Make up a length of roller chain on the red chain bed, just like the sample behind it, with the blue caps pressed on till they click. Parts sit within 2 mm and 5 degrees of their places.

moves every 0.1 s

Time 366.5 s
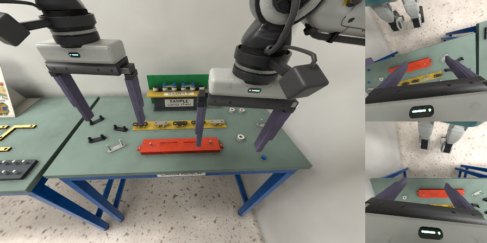C542 R525567307500600500401500510128e596510285 L455559320500600500401500510128e389504286

hold
B500500505
B500500516
B500500532
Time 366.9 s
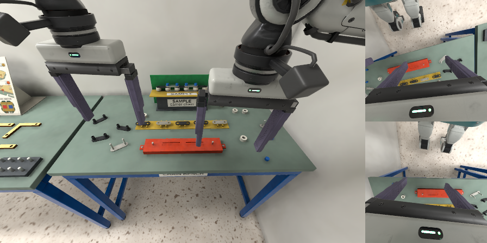C542 R525567307500600500401500510128e596510285 L455559320500600500401500510128e389504286

R499500500 L499500500 B500500547
L498500500 B500500558
R499500500 B500500565
B500500569
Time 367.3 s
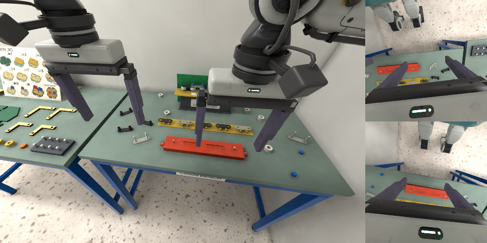C542 R525567307500600500401500510128e598510282 L455559320500600500401500510128e391504289

L500500499 B500500569
B500500564
R500500500 B500500556
B500500544
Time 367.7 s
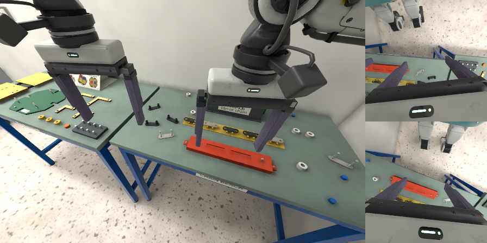C542 R525567307500600500401500510128e597510283 L455559320500600500401500510128e390504288

B500500529
R501500500 L501500501 B500500513
L502500501 B506500503
B518500499
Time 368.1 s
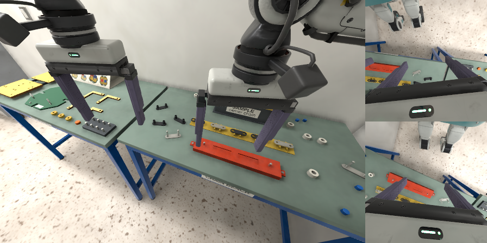C542 R525567307500600500401500510128e596510285 L455558320500600500401500510128e389504286

B533500499
B546500500
B554500501
B558500500
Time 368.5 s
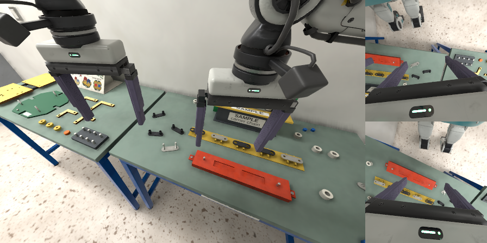C542 R525567307500600500401500510128e596510282 L455559320500600500401500510128e389504283

B557500500
B552500500
B542500500
B530500500
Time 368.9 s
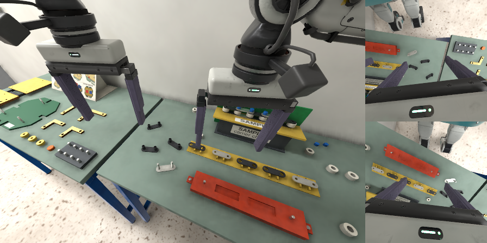C543 R525567306500600500401500510128e596510283 L455559320500600500401500510128e389504284

B515500500
R500499498 B503500496
B498500484
B499500468
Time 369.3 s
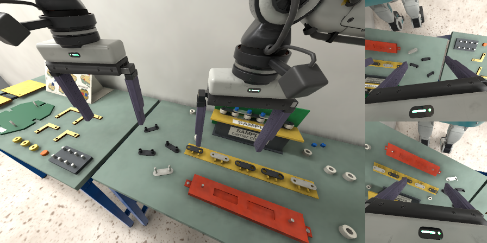C542 R525567307500600500401500510128e596510287 L455559320500600500401500510128e389504285

R502501501 B500500454
R502501501 L502500501 B501500443
B501500435
L501500500 B501500430
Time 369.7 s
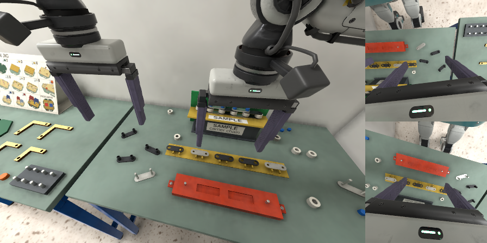C542 R525567306500600500401500510128e595510288 L456558320500600500401500510128e388504283

B500500430
B500500434
B500500442
B500500453
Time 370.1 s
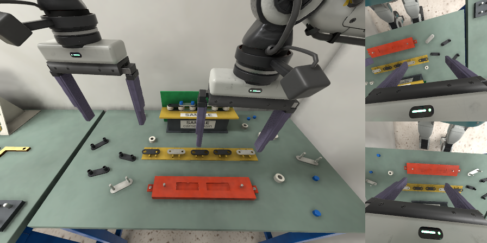C542 R525567306500600500401500510128e595510287 L456559320500600500401500510128e388504285

L499500500 B500500467
B500500482
R499500500
L498500500
